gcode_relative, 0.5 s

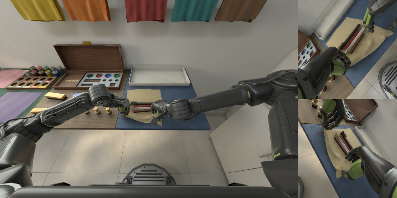R 397 -45 848, 4 1 -100, 86 51 4, 42, tips 15 18 124, 21 75 125, 4 75 125, -12 76 122, -27 78 109. L 405 135 849, -20 1 -98, -92 35 19, 0, tips 15 -50 120, 22 -55 125, 5 -54 124, -13 -52 121, -28 -53 109. Base. Head 0 49. Camera 100 1 1328, 66 0 -75, 0 -100 0

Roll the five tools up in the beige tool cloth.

T1 G91 G1 X0.7 Y-0.1 Z-2.8 A0.0 B0.0 C0.0 S41.8
